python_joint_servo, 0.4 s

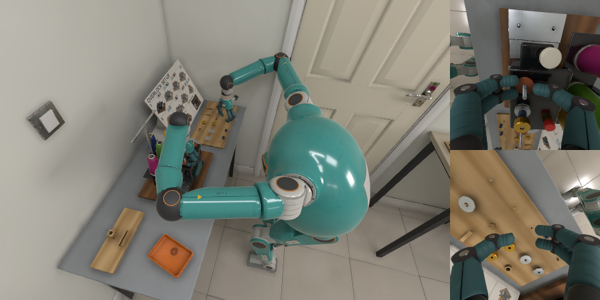R joints 84 93 -63 117 92 -78 -103, 448 -344 62, 0 -1 -100, -85 52 -1, 30, tips 0 -24 129, 12 23 131, -12 23 131. L joints 110 54 -65 103 -86 97 79, 494 89 151, 0 0 -100, 100 9 0, 20, tips 0 20 129, 12 -17 130, -12 -17 130. Torso joints 371. Base. Camera 179 618 918, 17 -64 -75, -95 -30 4
right.servo_j([1.467, 1.629, -1.096, 2.036, 1.600, -1.366, -1.795])
right.gripper.move(0.030)
right.move_thumb(0.000, -0.024, 0.129)
right.move_index(0.012, 0.023, 0.131)
right.move_middle(-0.012, 0.023, 0.131)
left.servo_j([1.917, 0.936, -1.129, 1.803, -1.508, 1.694, 1.387])
left.gripper.move(0.020)
left.move_thumb(0.000, 0.020, 0.129)
left.move_index(0.012, -0.017, 0.130)
left.move_middle(-0.012, -0.017, 0.130)
torso.move(0.371)
base.move(0.000, 0.000, 0.000)

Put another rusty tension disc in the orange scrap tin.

right.servo_j([1.483, 1.668, -1.145, 1.826, 1.656, -1.344, -1.239])
right.gripper.move(0.029)
left.servo_j([1.969, 0.942, -1.099, 1.785, -1.457, 1.744, 1.387])
left.gripper.move(0.005)
left.move_thumb(0.000, 0.017, 0.128)
left.move_index(0.012, -0.015, 0.129)
left.move_middle(-0.012, -0.015, 0.129)
torso.move(0.370)
